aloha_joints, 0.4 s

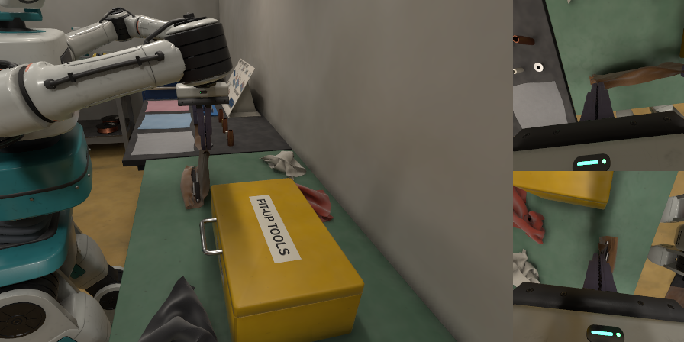R joints 105 15 -97 94 104 -86 -1, 430 -13 188, 1 0 -100, -98 20 -1, 2. L joints 111 40 -105 101 -75 86 46, 461 182 198, 1 0 -100, -21 -98 -1, 2. Torso joints 362. Base. Camera 215 -765 511, 40 79 -46, 90 -43 3
[1.939, 0.697, -1.831, 1.760, -1.308, 1.502, 0.808, 0.02, 1.826, 0.257, -1.686, 1.635, 1.808, -1.508, -0.011, 0.02, 0.362, 0.000, 0.000, 0.000]

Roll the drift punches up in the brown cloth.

[1.972, 0.806, -1.820, 1.964, -1.303, 1.515, 0.906, 0.02, 1.838, 0.254, -1.659, 1.788, 1.820, -1.499, 0.145, 0.00, 0.362, 0.000, 0.000, 0.000]
